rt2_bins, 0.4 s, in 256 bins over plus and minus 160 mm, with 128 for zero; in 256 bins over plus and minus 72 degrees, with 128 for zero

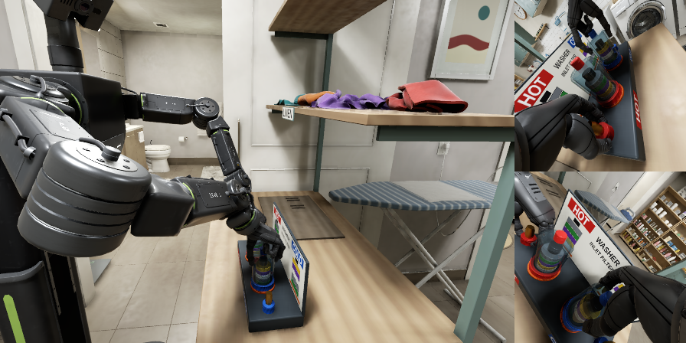R 502 -200 115, -1 0 -100, 98 20 -2, 50, tips 12 9 105, 21 71 106, 5 71 105, -8 34 48, -18 33 44. L 514 -2 51, 0 0 -100, -53 85 0, 20, tips 11 -24 104, 20 -55 105, 5 -56 104, -8 -34 49, -18 -33 44. Base. Camera 366 -722 493, 21 94 -27, 98 -21 2

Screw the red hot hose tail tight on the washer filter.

0 128 128 128 129 128 117 145 128 128 128 127 129 128 128 128 128 128 129 127 128 129 128 128 128 128 128 128 117 239 128 127 128 128 128 128 128 128 128 128 127 127 128 128 128 128 128 128
